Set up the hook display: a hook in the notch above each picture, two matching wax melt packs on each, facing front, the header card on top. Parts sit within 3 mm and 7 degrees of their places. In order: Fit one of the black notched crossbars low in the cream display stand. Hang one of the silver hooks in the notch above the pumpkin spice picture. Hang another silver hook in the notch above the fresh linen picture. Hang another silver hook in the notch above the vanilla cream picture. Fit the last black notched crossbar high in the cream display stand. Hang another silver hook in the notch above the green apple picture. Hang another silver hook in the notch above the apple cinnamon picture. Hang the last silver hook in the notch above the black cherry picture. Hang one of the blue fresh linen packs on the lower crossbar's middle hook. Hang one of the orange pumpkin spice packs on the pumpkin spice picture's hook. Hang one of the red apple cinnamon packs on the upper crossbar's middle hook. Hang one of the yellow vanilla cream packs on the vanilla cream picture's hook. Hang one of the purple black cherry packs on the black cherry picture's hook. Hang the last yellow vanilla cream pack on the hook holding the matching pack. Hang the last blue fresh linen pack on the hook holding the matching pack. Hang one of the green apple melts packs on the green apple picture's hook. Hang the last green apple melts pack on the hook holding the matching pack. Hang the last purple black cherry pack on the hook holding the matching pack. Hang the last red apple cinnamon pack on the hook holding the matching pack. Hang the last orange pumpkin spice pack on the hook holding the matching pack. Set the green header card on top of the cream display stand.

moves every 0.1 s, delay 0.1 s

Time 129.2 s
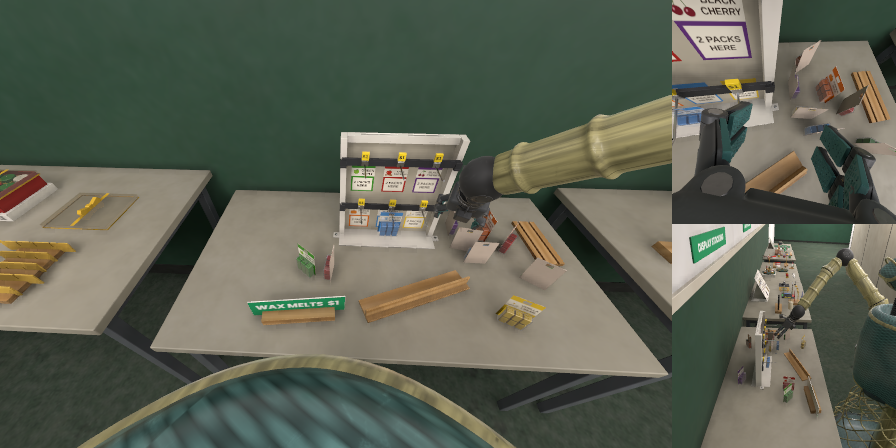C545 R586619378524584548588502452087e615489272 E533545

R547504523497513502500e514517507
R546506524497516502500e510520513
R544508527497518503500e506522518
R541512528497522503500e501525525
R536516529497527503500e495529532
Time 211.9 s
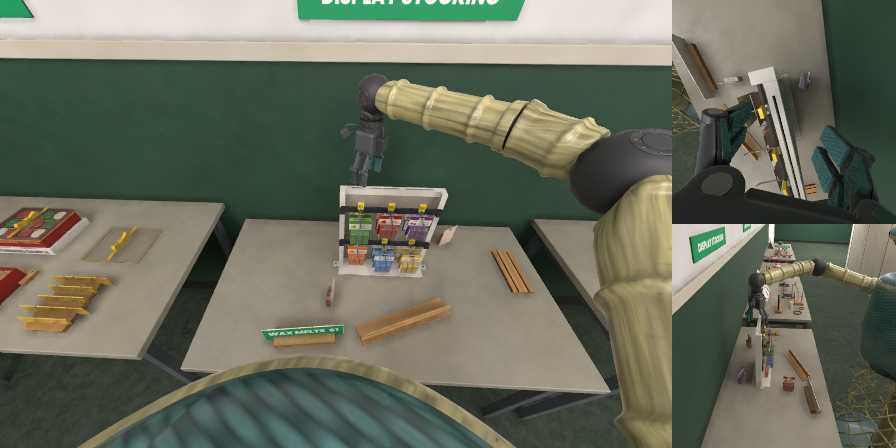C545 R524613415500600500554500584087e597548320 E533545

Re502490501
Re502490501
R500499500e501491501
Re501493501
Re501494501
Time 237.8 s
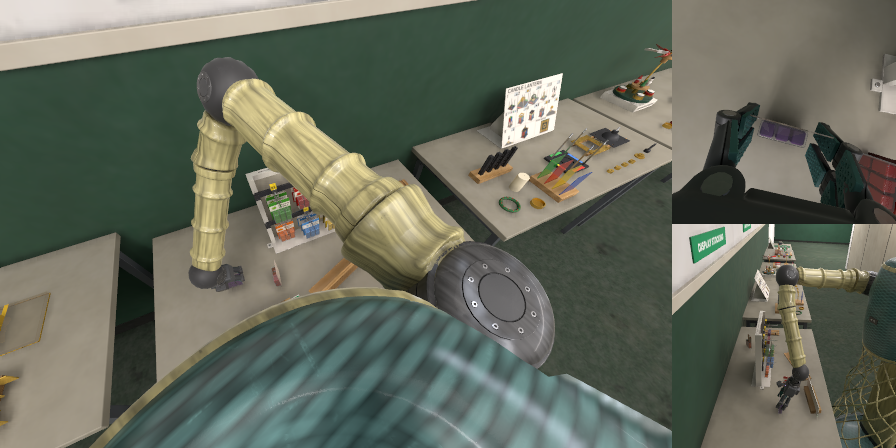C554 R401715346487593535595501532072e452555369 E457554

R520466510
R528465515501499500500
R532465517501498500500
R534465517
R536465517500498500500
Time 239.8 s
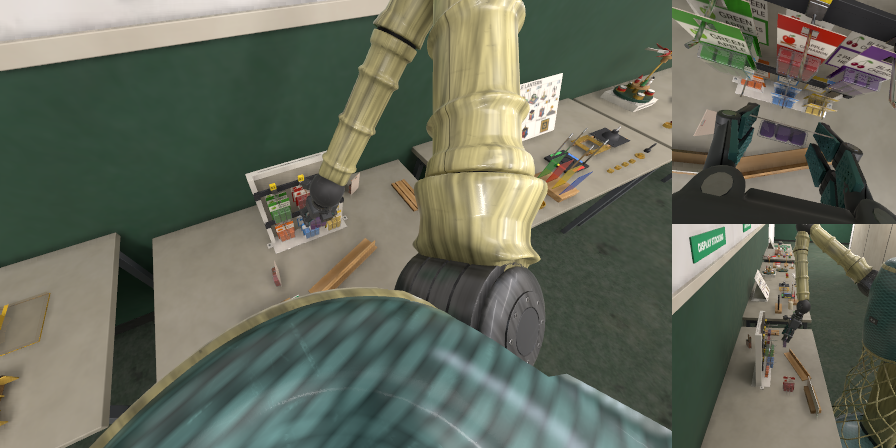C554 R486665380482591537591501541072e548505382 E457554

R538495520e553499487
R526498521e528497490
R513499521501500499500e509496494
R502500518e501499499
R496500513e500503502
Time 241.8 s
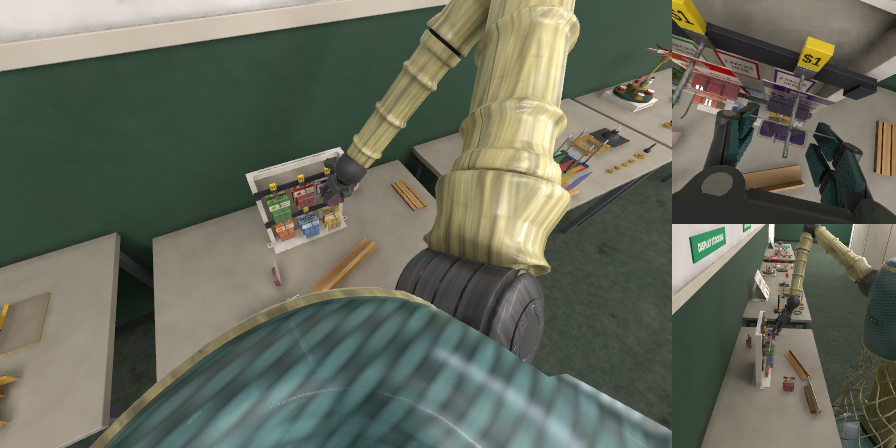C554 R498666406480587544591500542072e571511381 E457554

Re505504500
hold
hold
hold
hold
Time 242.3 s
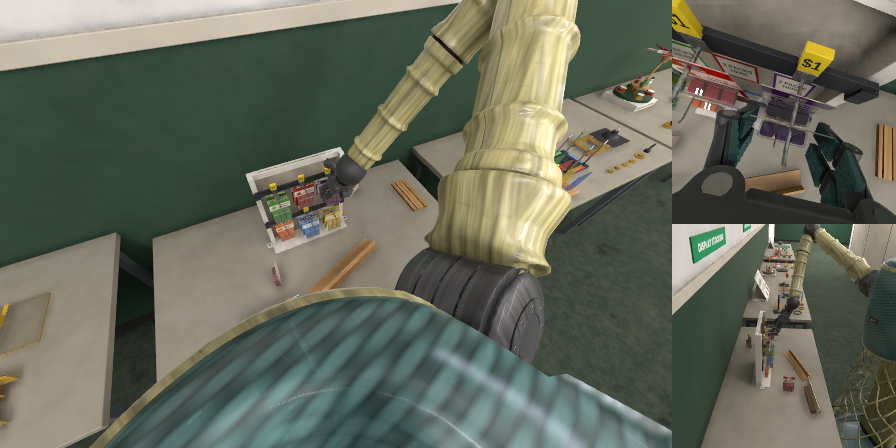C554 R498666407479587545591500542072e574514382 E457554

R500500499500500500508
hold
hold
hold
R501495497
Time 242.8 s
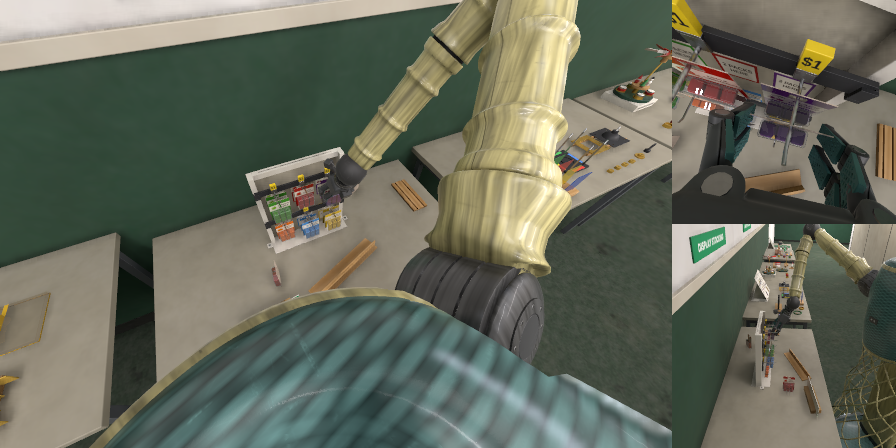C554 R498666407479587545591500542080e574514382 E457554

R503486492
R506478484
R510475476e509476482
R511479476
R508487483
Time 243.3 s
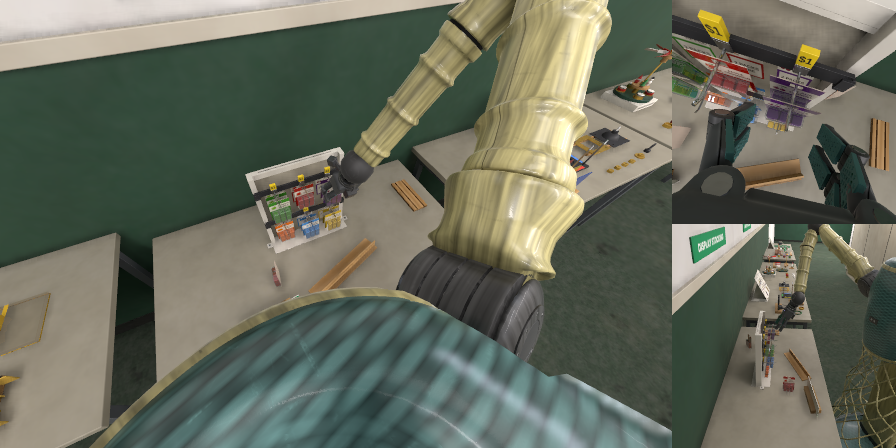C554 R502656398478586545591501542080e579505374 E457554

R504495491
R501499497
hold
hold
hold
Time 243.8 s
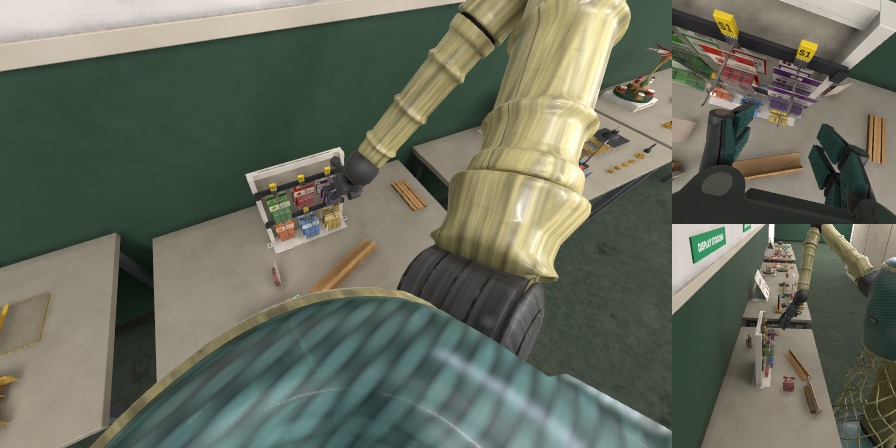C554 R503655395479587545591500542080e581503372 E457554

Re505503500
Re518512500
Re527519499
Re530522499
Re530524499
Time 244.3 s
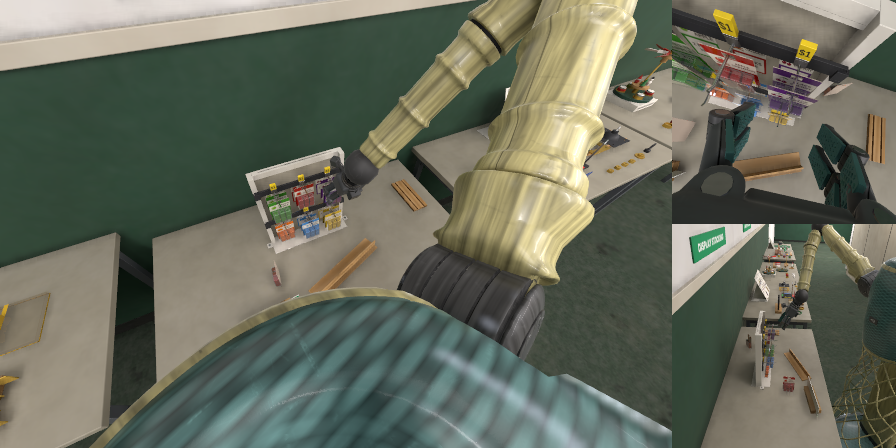C554 R503655395479587545591500542080e590510372 E457554

Re530526499
Re530528498
Re529530497
R500500499500500500500e528531497
Re527532496
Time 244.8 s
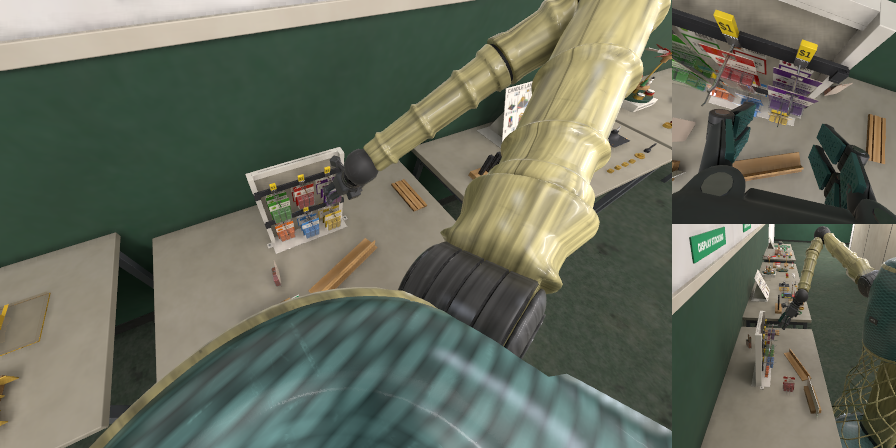C554 R503655395479587545591500542080e603522371 E457554

Re527534495
Re524534495
R499499499e520530496
Re513523497
hold
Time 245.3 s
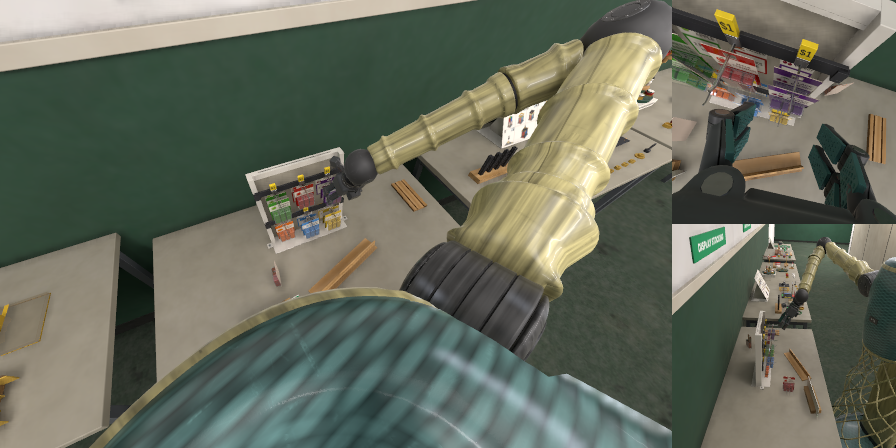C554 R503655395479587545591500542080e617540369 E457554

hold
R498499499499499499507
R494495497497496497500e486482505
R487490495495491495500e472461508
R472485490495482495500e461453510
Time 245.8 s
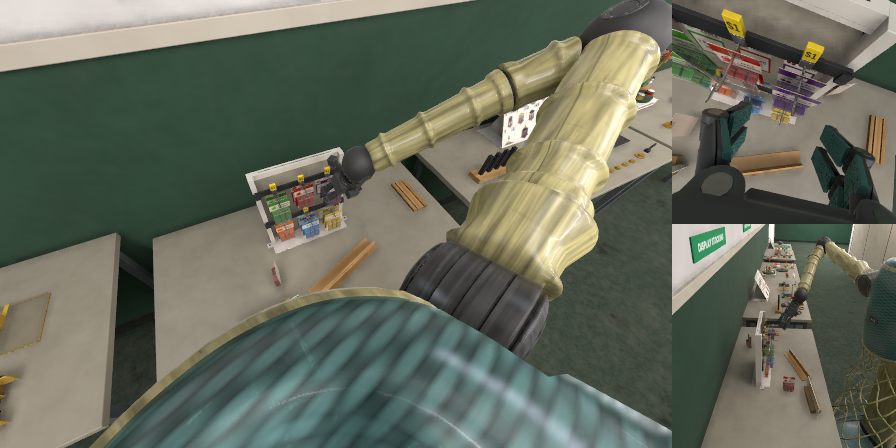C554 R500653394480589540588498548087e612534370 E457554

R459480485496473496500e456452509
R454477482498469497500
R453476482500467500500
R453477483500466502500e461464500
R454478485500466502500e459465498
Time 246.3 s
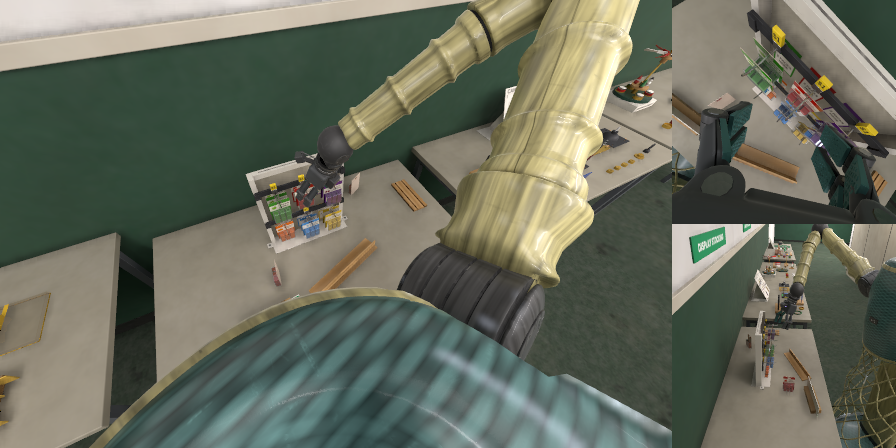C554 R479642387468591524553497585087e592514374 E457554

R459480486500470503500e457462494
R463482487500474503500e462469494
R466484487500476503500e486498504
R469487488499476503500e514533518
R472489490499475504500e523552524
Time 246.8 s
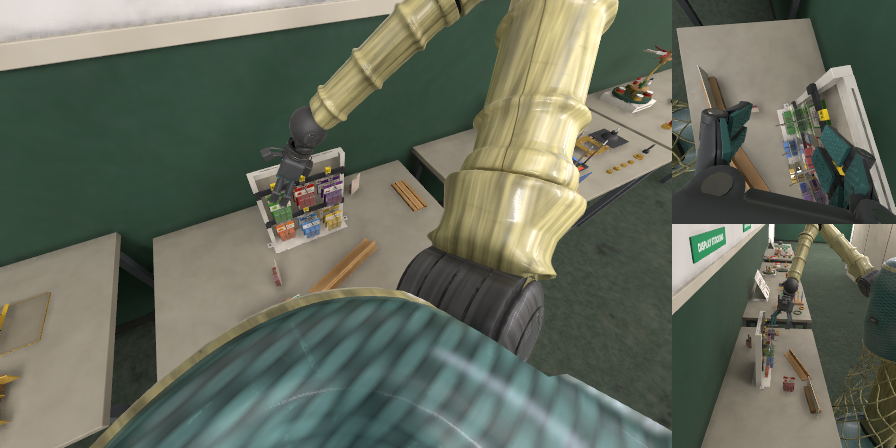C553 R456632379457590501498498600087e575504376 E457554

R473492490498473504500e514550524
R470494487498471503500e499543523
R468496484499469502500e488538523
R470500483499467502500
R474505484498466502500
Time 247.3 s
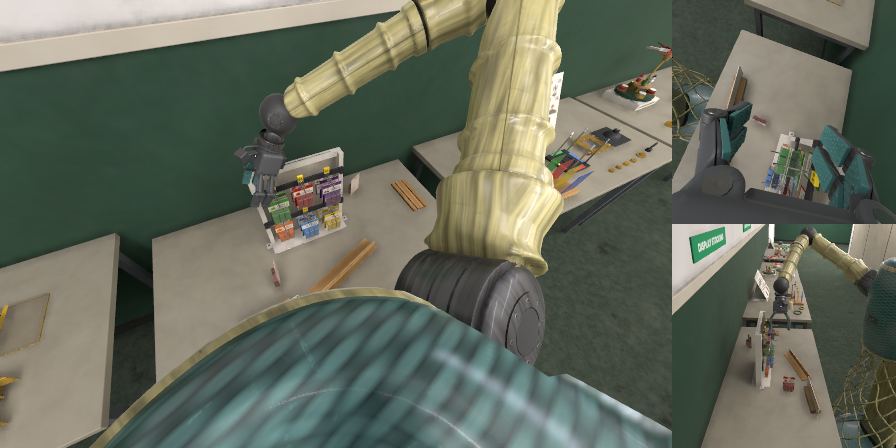C554 R440630371460588474445499583087e570525388 E457554

R479509487498466502500
R484512489498467502500
R486515490498467502500
R486518488498466501500
R487520487499467500500
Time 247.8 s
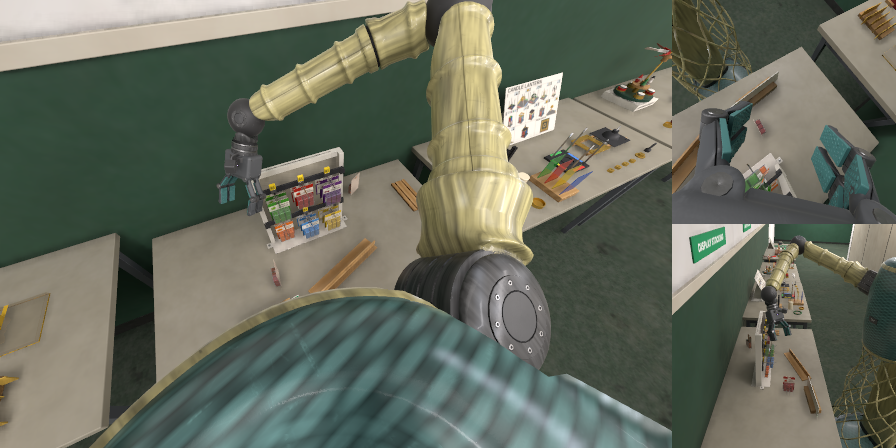C554 R431637365483586452405500533087e549537396 E457554

R490522488499467500500e455519508
R493524489499467500500e455520506
R495527490499467500500
R496528491499467500500
R496530490500467500500
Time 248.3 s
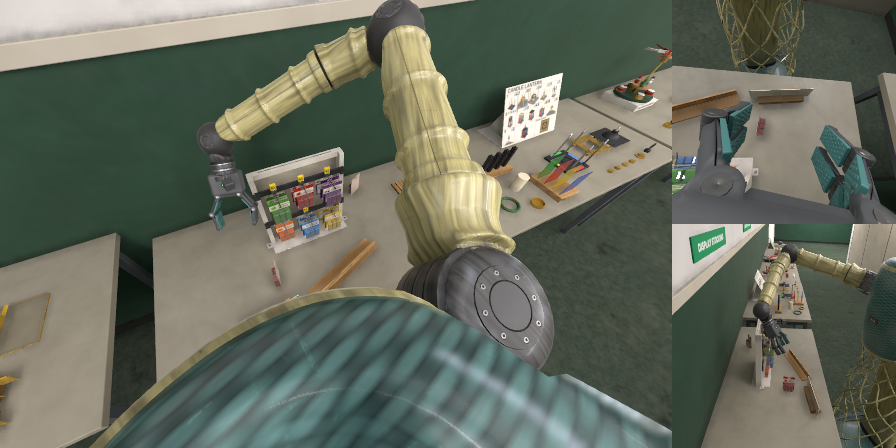C554 R427650359513585448403500475087e529545399 E457554

R498532490500467500500
R500533491500467500500e457517495
R501534493501467500500e460518494
R502536493501467500500
R502538492500467499500
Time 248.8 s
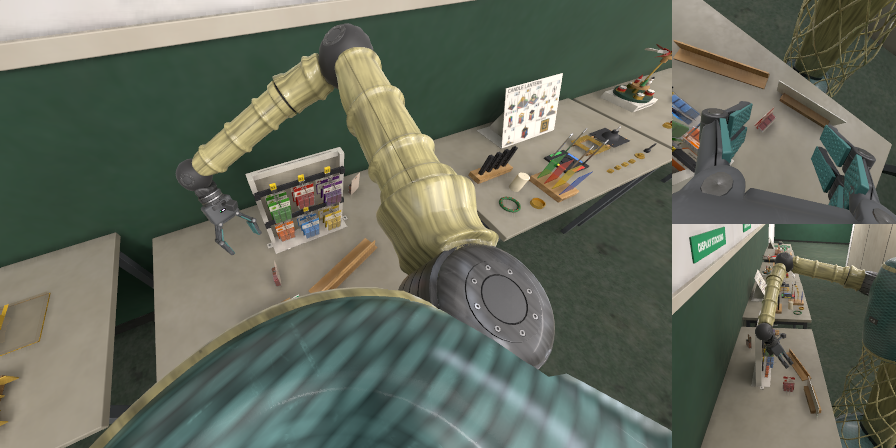C554 R427671354544584469443500418087e500556396 E457554

R503538492501467499500
R504540493501467500500e466516489
R505540493500467501500e469519489
R506541494500467500500e470517488
R506539494501470500500e474517489
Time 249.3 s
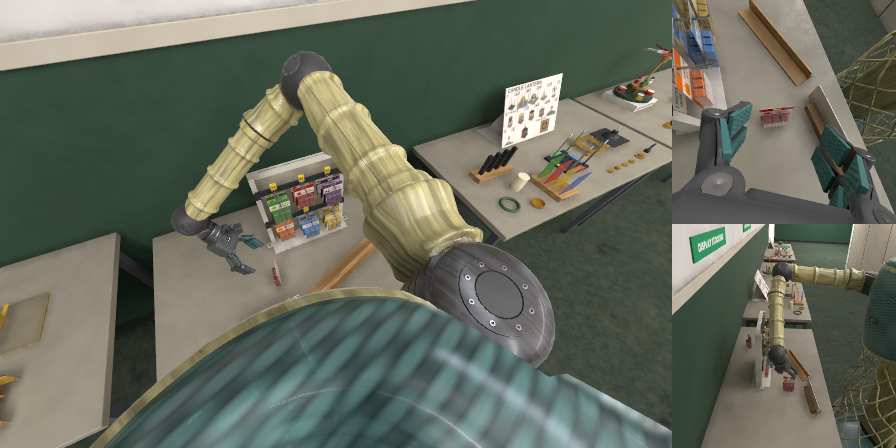C554 R429693351555584501503499400087e481566390 E457554

R507535496501477501500
R508528498500484501500
R509520500500492500500
R505511501501497501500
hold
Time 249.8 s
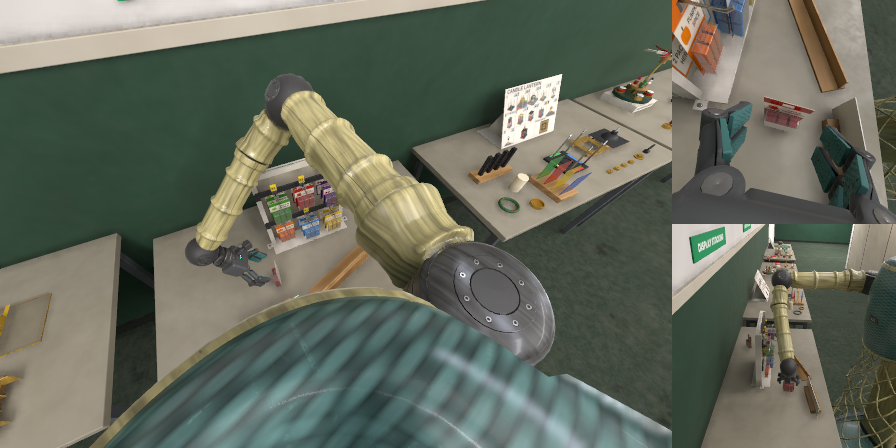C554 R433707350552584516529500404087e474573387 E457554

R500500500500500500500
hold
hold
R505507501
R510515503
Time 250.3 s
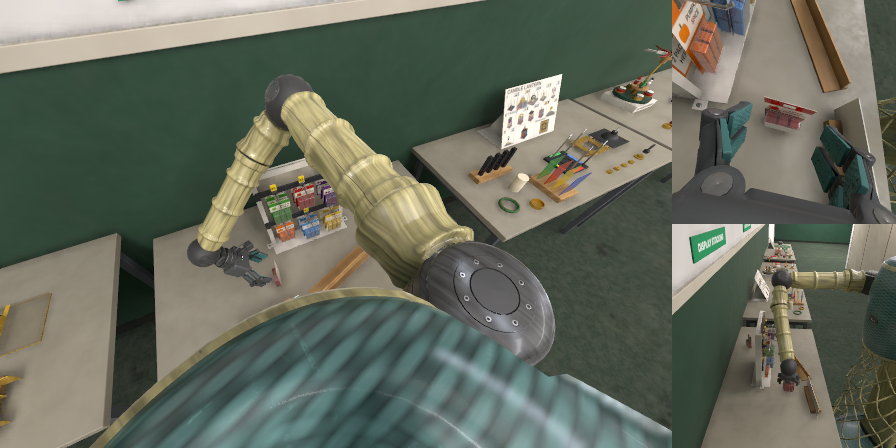C554 R434709350552584516529500404087e475574387 E457554

R514521504
R516523504500499500500e507516503
R513519503
R508511502500500500482
R503505501
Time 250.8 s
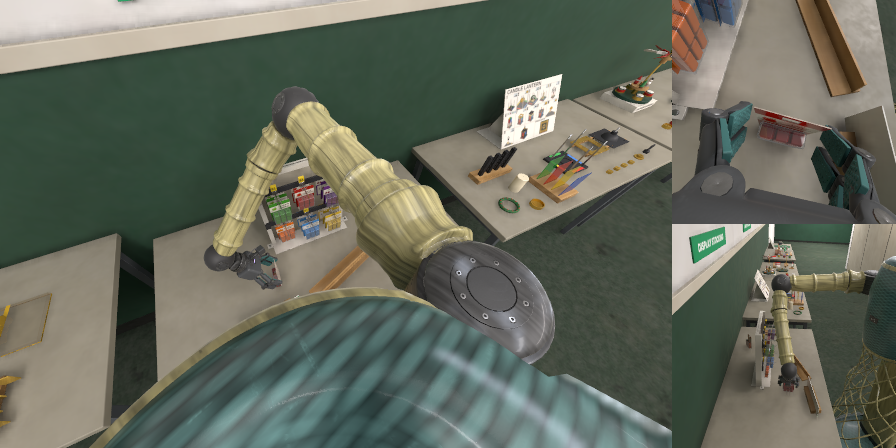C554 R441720352552584516530500405084e477581388 E457554

hold
hold
R500498500
R500489499500501500500
R501478498500504500500
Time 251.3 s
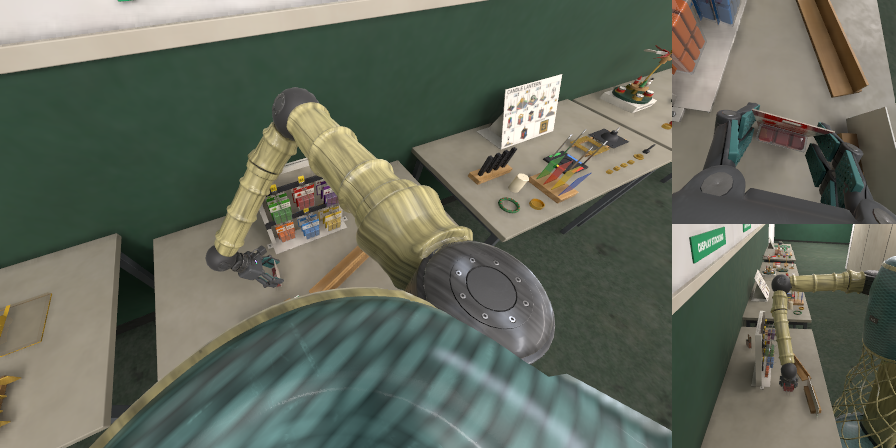C554 R441719352552584516530500405072e477581388 E457554

R503470494500515501500e519483510
R505466491500526501500e529486514
R506467490499531500500
R505470491499532500500
R505474489499533500500e539492514
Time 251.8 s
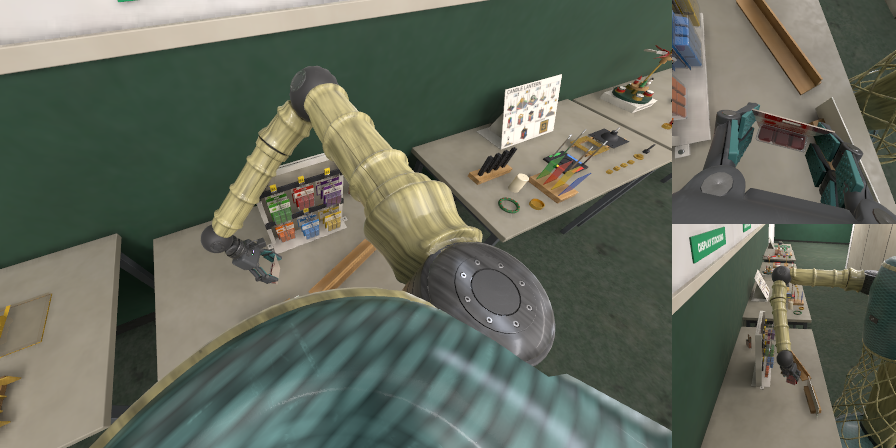C554 R444701348553585492484500401072e491570394 E457554

R505473489499534501500e542494513
R506474490500534501500e544492512
R505474490500533500500
R504475491499533500500
R504476492499534501500
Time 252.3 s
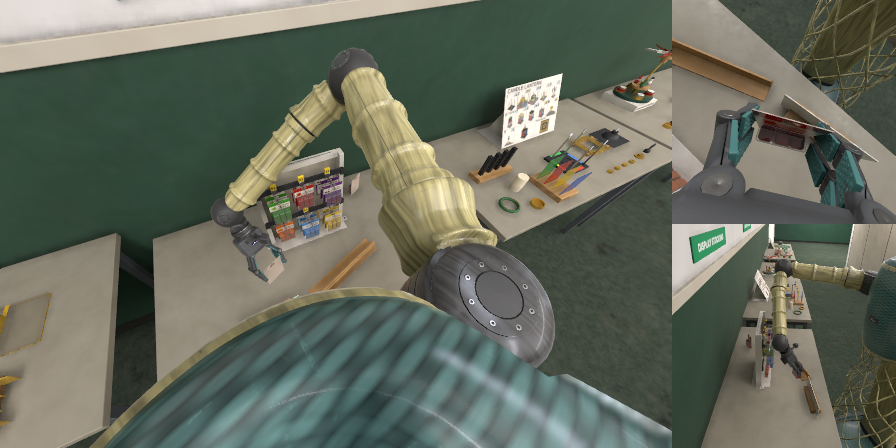C554 R446688343539585466434500425072e509565399 E457554

R505476492500534501500e548491505
R505477493500533500500e549491504
R505478494500533500500
R504479495500533501500
R504480495500533500500
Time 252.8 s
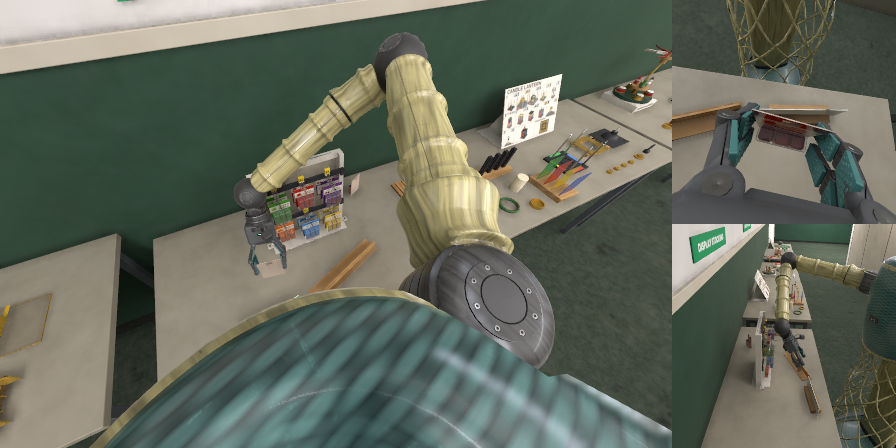C554 R449675339506586450401499486072e540558401 E457554

R504481496501533500500e541488495
R504483498501532500500e539490494
R503484499500532500500
R503486501500532500500
R503489502501531500500e523481492
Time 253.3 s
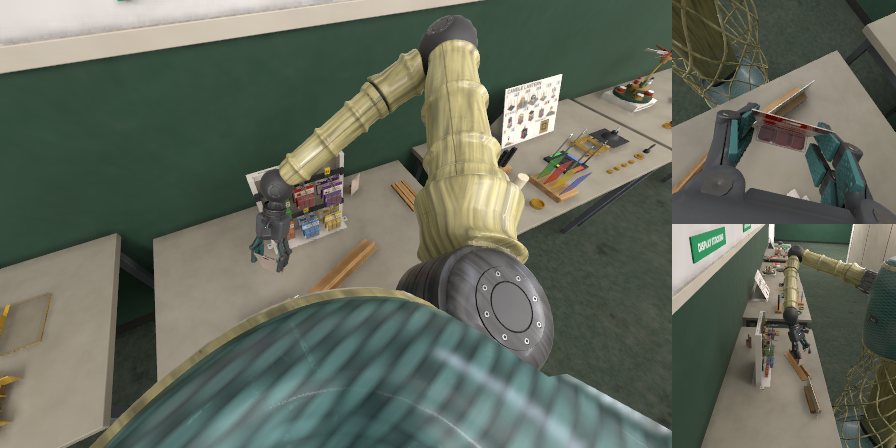C554 R450666339478587455409499542072e557552399 E457554

R503492503501529500500e518482493
R503495504501526499500e513488495
R502499507500526499500e521507497
R501505511500527499500e529531498
R502510516501528500500e528537498
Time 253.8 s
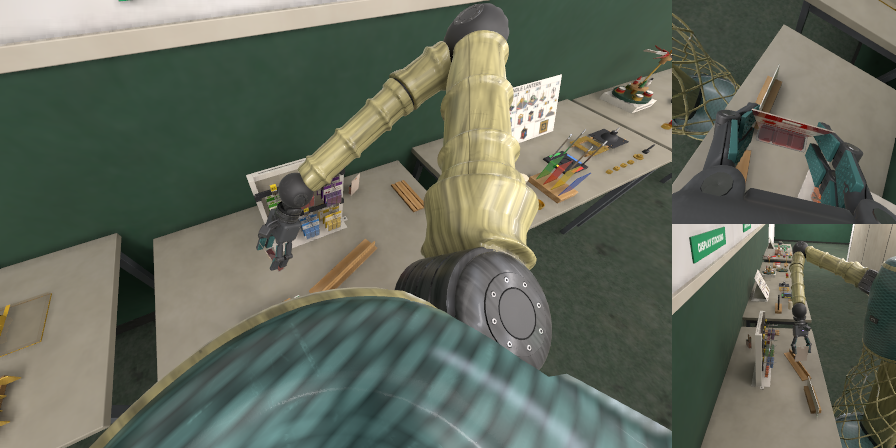C554 R452663342459587473443498582072e569546396 E457554

R503519525501530500500e523536498
R503527531501531500500
R507526533501532501500
R512519533500533501500
R518510530500533502500
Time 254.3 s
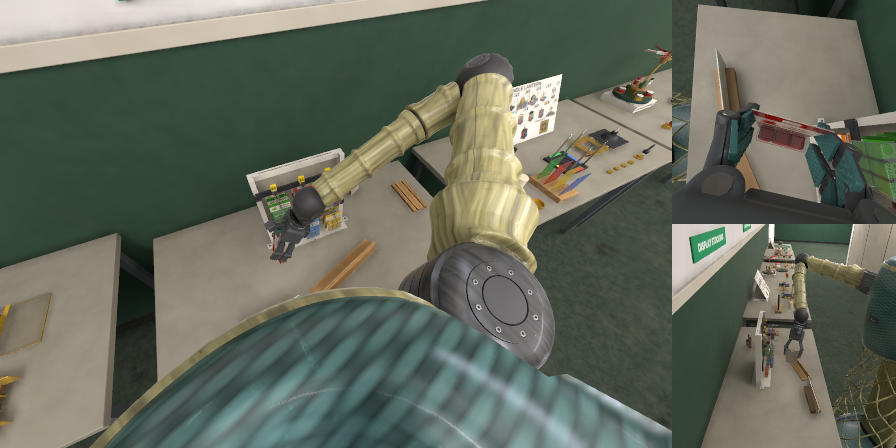C554 R455675357451587501498498600072e581566394 E457554

R521502527501533503500
R524496524501533503500
R526491522501533503500
R528487521502533503500
R530484520502533503500
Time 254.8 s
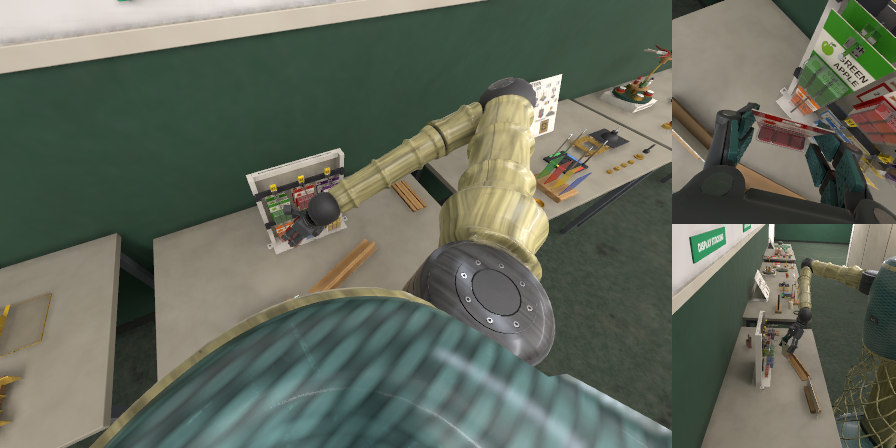C554 R469673372458584535563499578072e598576386 E457554

R529482517502530502500
R526483514502526502500
R517487515502520501500
R508492516502514500500
R501497516
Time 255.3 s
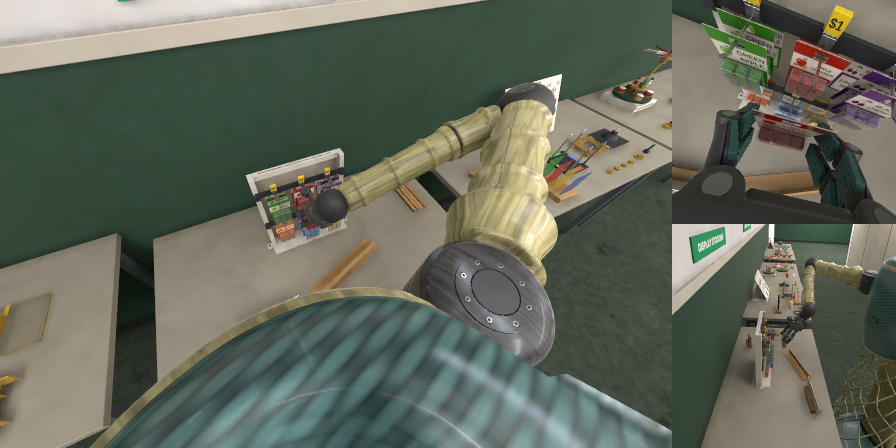C554 R481665381472581552589501546072e604576383 E457554

R497500513500502500500
R497500507500501500500
hold
hold
hold
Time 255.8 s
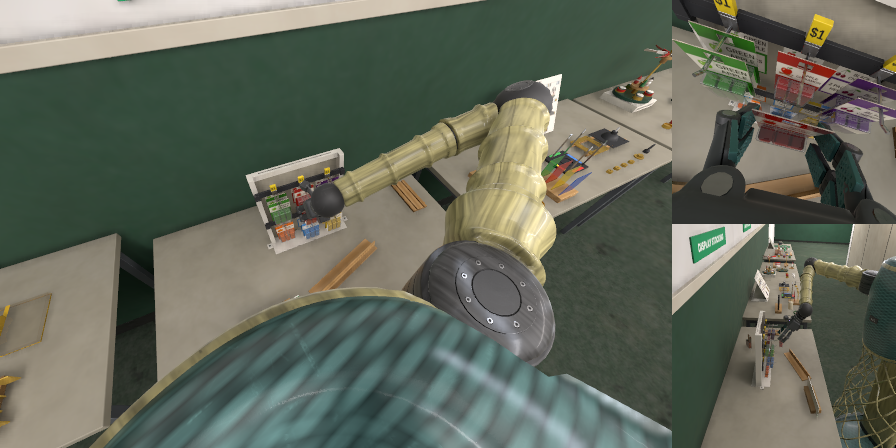C554 R480665385475581554591500542072e603576384 E457554

hold
R498500506
R497500512
R495501515
R493503515501500500500
R492503516504500501500e494504503
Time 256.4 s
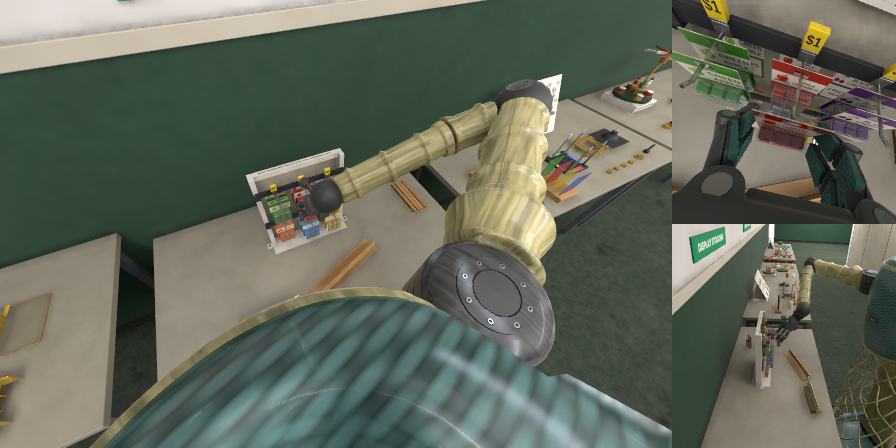C554 R479665390475581553591500542072e602575384 E457554

R492503517505500502500
R494503513504500502500
R496503508503500502500
R498502502502500501500
hold
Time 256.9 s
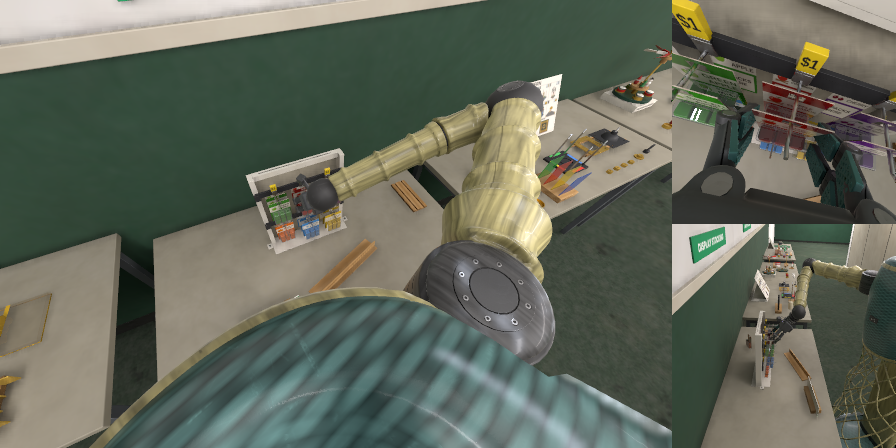C554 R475668397473576559591500542072e599577386 E457554

hold
hold
R500500500500500500510
R500500500500500500508
hold
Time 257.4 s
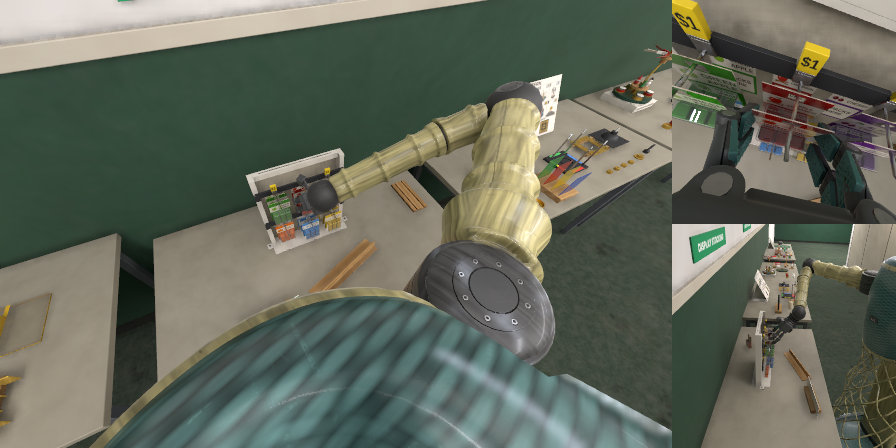C554 R475668397473576559591500542079e599577386 E457554

hold
R501495496
R503488491
R507483482
R512480473
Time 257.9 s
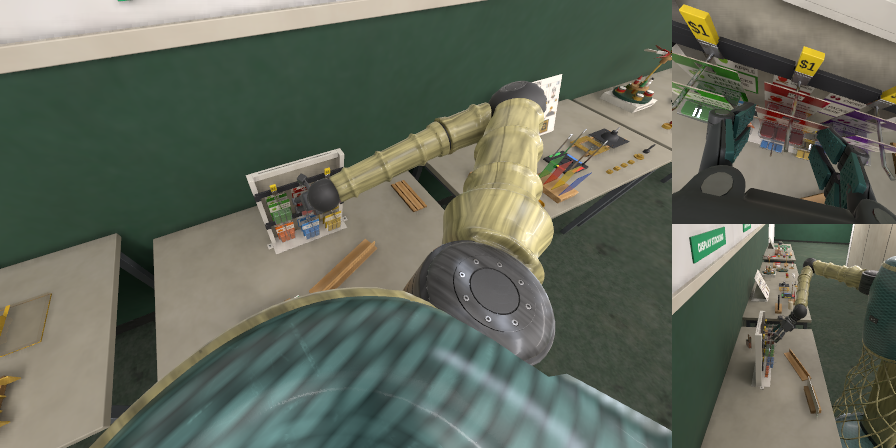C554 R477664393473576559591500542080e602576384 E457554

R512481471499500500500
R507486477498500499500
R498489483495500497507
R489488487490500495500
R484487488486501493500
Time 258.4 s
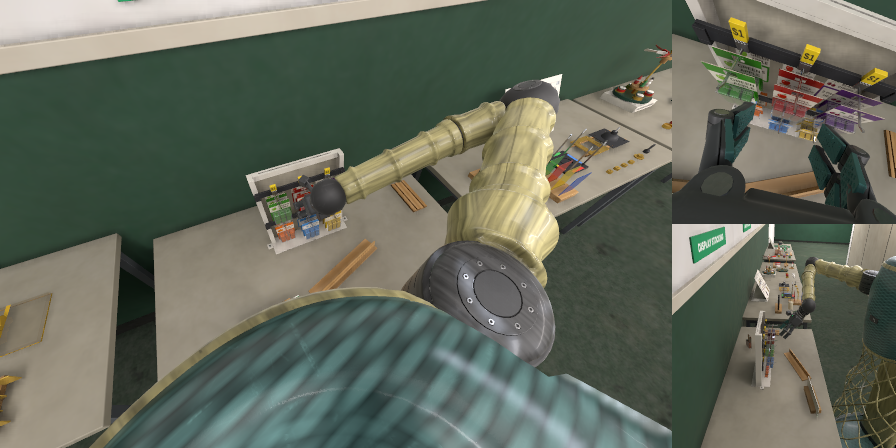C554 R479655382475582552591500542086e603574384 E457554

R481485487484501492500
R478484488484500492500
R475483492485500492500
R472483496485500492500e463487515
R471483500484500492500
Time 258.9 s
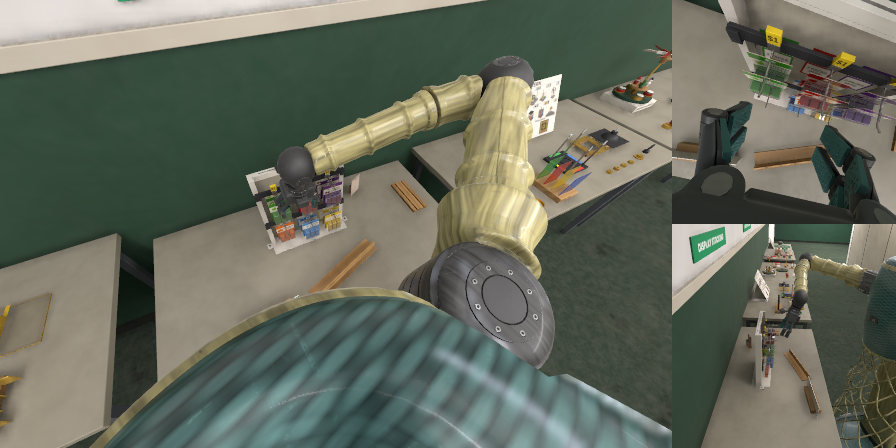C554 R468647377488595529591499542087e590566391 E457554

R472484501484500493500
R475484502485500494500
R480488501487500495500
R486492501491500497500
R493496500496500499500
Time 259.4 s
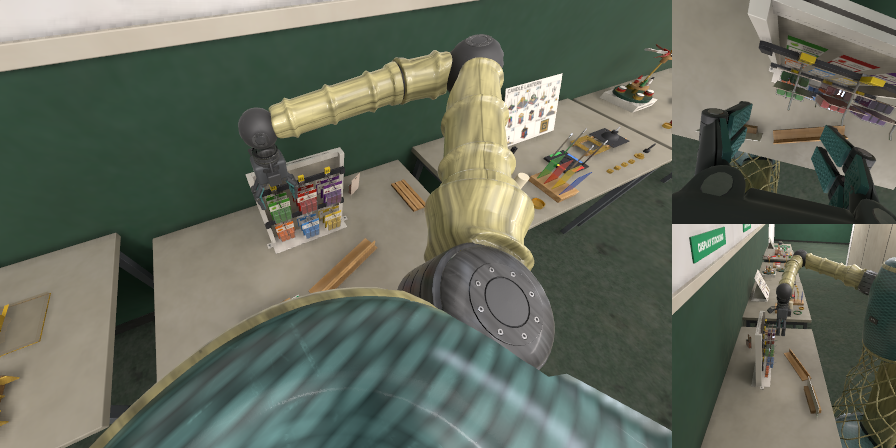C554 R455639378499600502591500542087e573559396 E457554

R498498500499500500500
hold
R499499499500500500500
hold
B500500496
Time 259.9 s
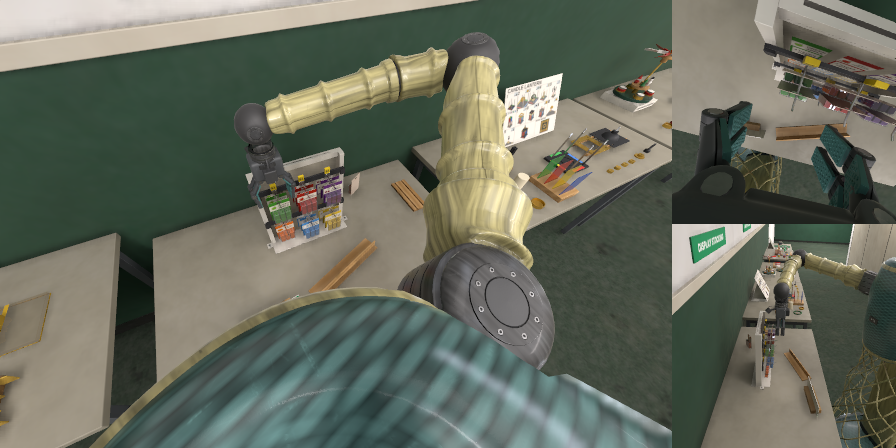C554 R454638378500600500591500542087e571558397 E457554

B500500483
B500500465
R503500500 B500500450
B500500441
B500500439
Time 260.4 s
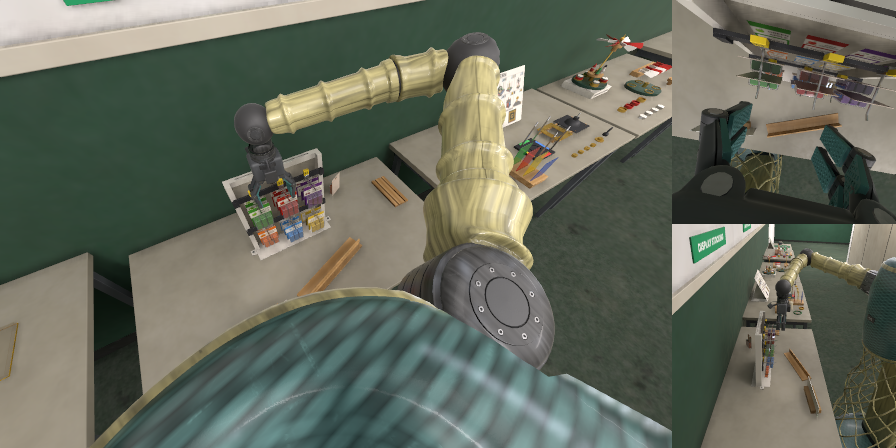C554 R454638378500600500591500542087e571558397 E457554

R500499499 B500500442
B500500452
R499499499 B500500467
R498500499 B500500485
R496500499
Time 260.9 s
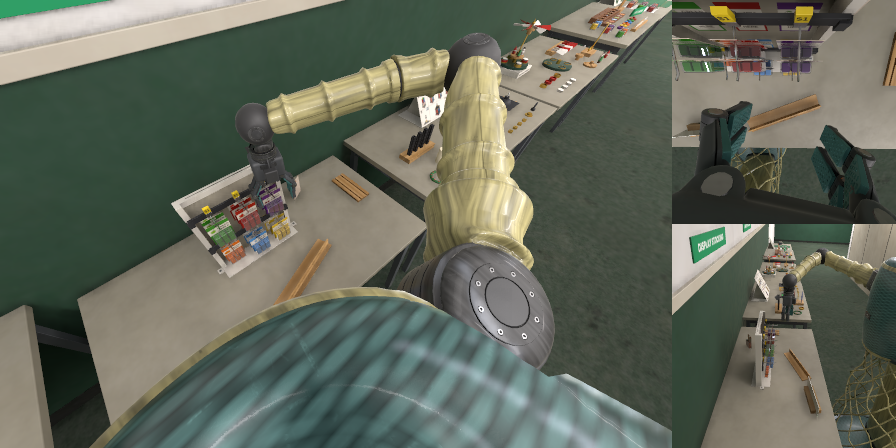C554 R454638378499600500591501542087e570558397 E457554

hold
hold
hold
hold
hold
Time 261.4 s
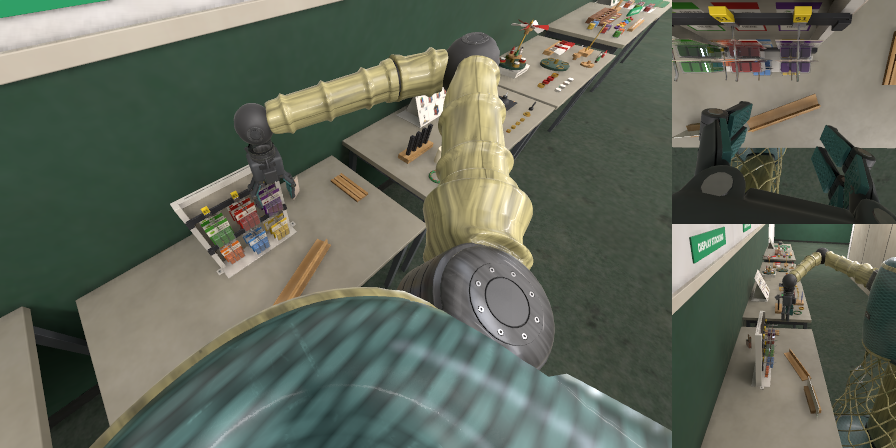C554 R454638378500600500591500542087e570558397 E457554

hold
hold
hold
R501495508500504500500
R502490518500508500500
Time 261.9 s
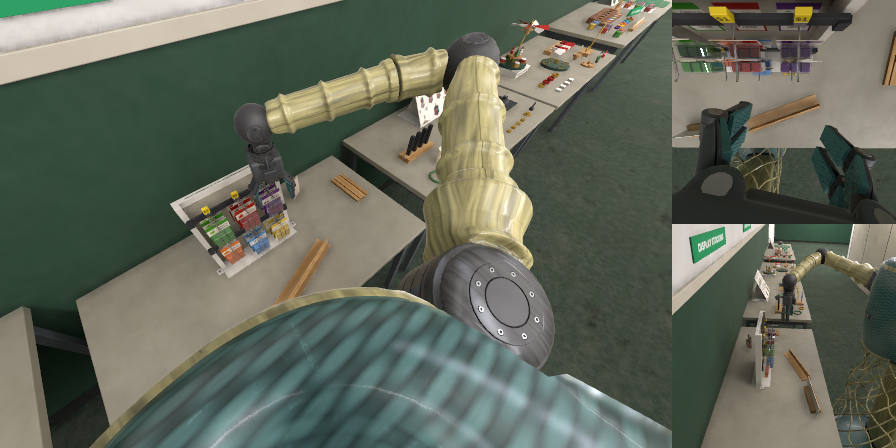C554 R454637379500600500592500539087e571558397 E457554

R504485530501514500500
R505483539501519500500
R504483545501522500500e510498497
R501486548502524500500e504500499
R499492550502525500500e497500501
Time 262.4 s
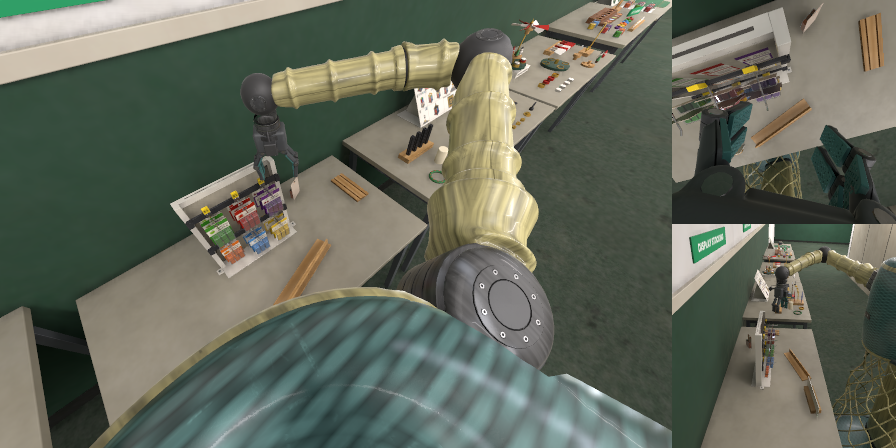C554 R456630398500600501600500509087e575556395 E457554

R497497551502525500500e493498502
R494504550502525500500e486500504
R491509549502526499500e482500505
R489515547502526499500e478502506
R488520545502526499500e474506507
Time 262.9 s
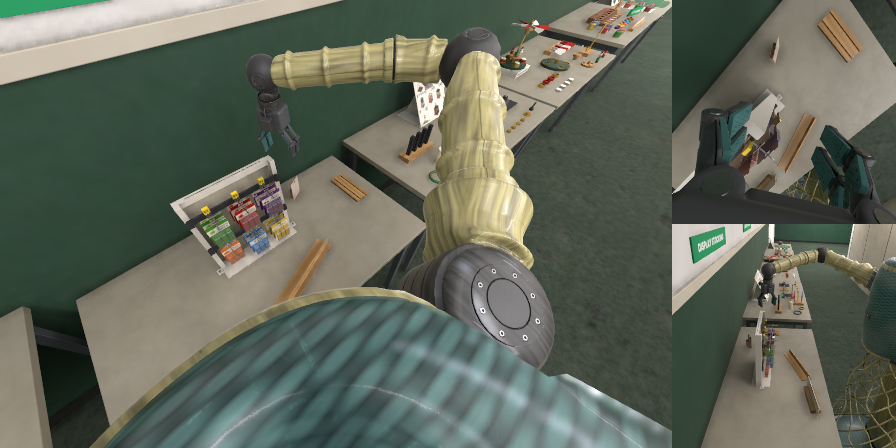C554 R454631426502600503592500460087e570556397 E457554

R488526541502526499500
R488531538503526500500
R489536534503527499500
R490539531502527499500e472515505
R492543528502528499500e471520505
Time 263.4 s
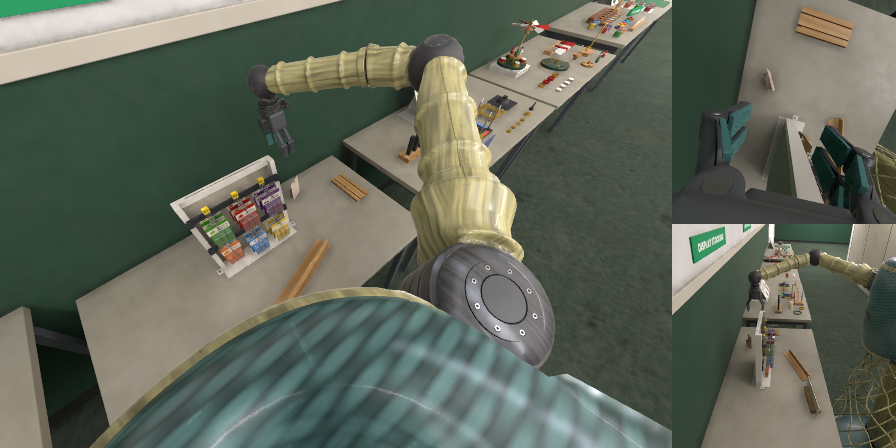C554 R448650450506600503556499417087e551562401 E457554

R493545525502528499500e471521504
R494546522502527499500e471521503
R494546521501527499500e470524502
R495547519501528499500e469527501
R495549517501527499500e470528499
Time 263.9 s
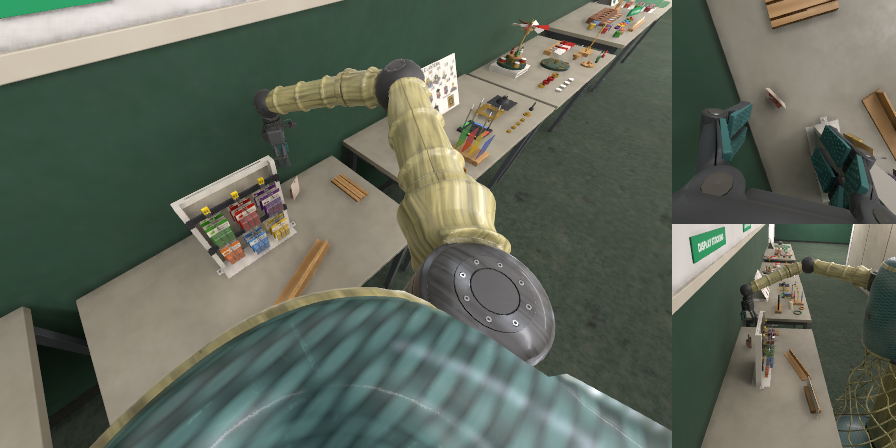C554 R445676463510600500506499400087e534575402 E457554

R496548515501526499500e470530498
R497546512501524499500e474530496
R497540509501519499500e476526495
R499535505501513499500e481522495
R500525502501507500500e489517497
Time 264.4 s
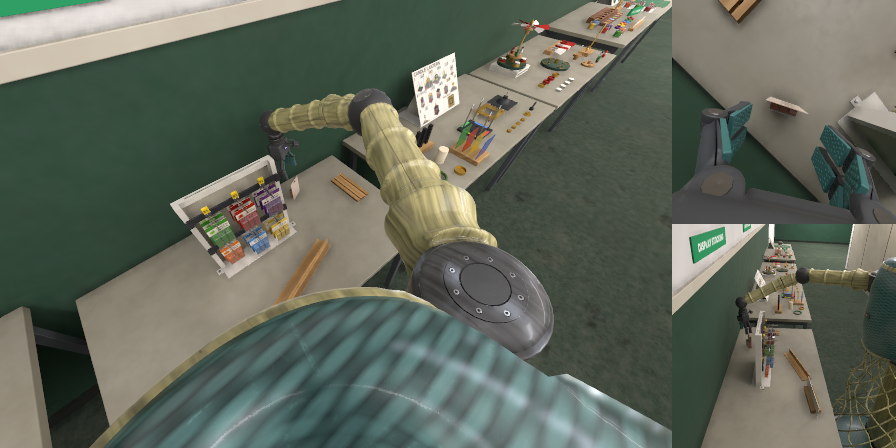C554 R444699470512599495466500406087e520590400 E457554

R500516499e497510498
R500507499e500504499
R500502499501500500500
hold
hold
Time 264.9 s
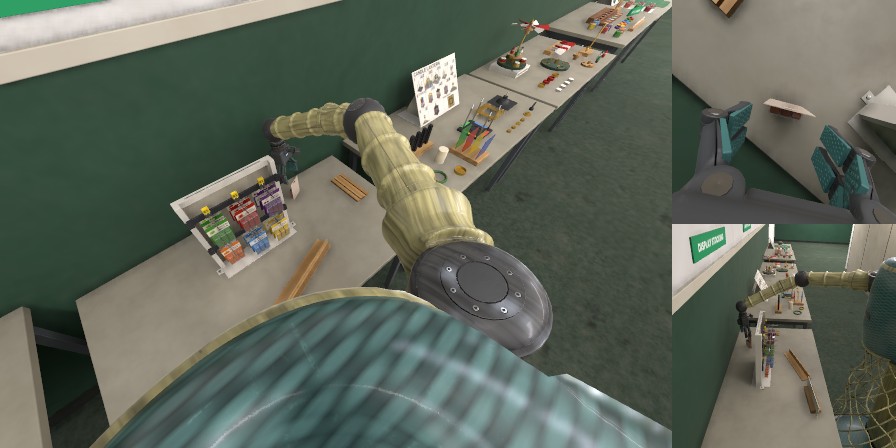C554 R445703470511599496464500407087e518593400 E457554

R501508498
R504518497500499500500
R505527496500498500500
R505529497500498500500
R504522497e498516497
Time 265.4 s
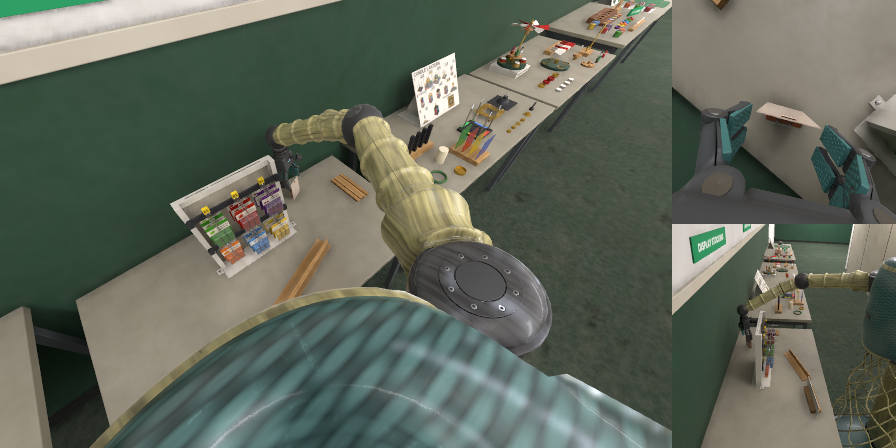C554 R447714468511599496466500406087e517598398 E457554

R503513498500499500482
R502505499
hold
R500500499
R500498499
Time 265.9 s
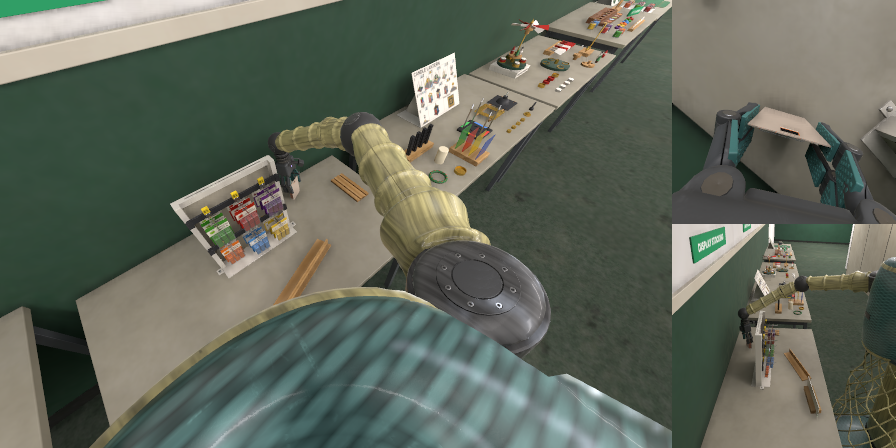C554 R447718468511599496467500406072e517601398 E457554

R500488499500499500500
R500475499500497500500
R498460497500490500500
R495450495500483500500e517469507
R495446493500478499500e518469506
